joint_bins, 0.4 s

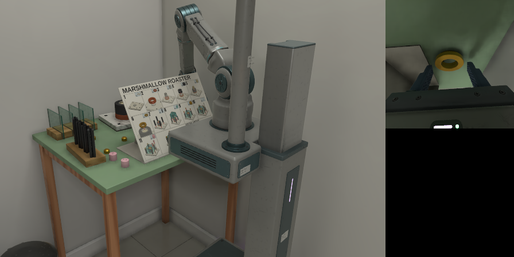R joints 13 55 -18 99 2 54 -28, 416 -230 31, -50 0 -87, 0 -100 0, 69. Torso joints 592. Base. Camera -674 960 617, 65 -67 -37, -71 -70 2

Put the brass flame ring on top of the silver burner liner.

128 130 129 127 128 126 128 160 128 128 128 128
